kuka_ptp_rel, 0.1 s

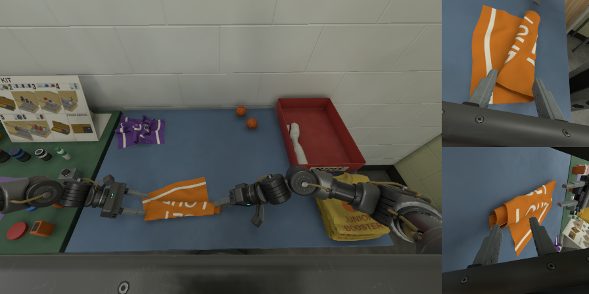R joints 35 35 -75 113 -39 -15 -58, 335 -3 860, -3 79 -61, -18 60 78, 43. L joints 47 69 -97 104 -20 26 -142, 338 283 852, 2 -83 -56, -98 -12 14, 54. Torso joints 823. Base. Head 0 54. Camera 123 0 1509, 58 0 -81, 0 -100 0

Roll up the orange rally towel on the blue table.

R: PTP_REL {A1 0.58, A2 -0.30, A3 -1.66, A4 -0.29, A5 1.92, A6 0.04, A7 -12.42}
R: GRIP(47.0)
L: PTP_REL {A1 0.37, A2 -0.12, A3 -0.76, A4 -0.06, A5 0.59, A6 0.05, A7 -1.42}
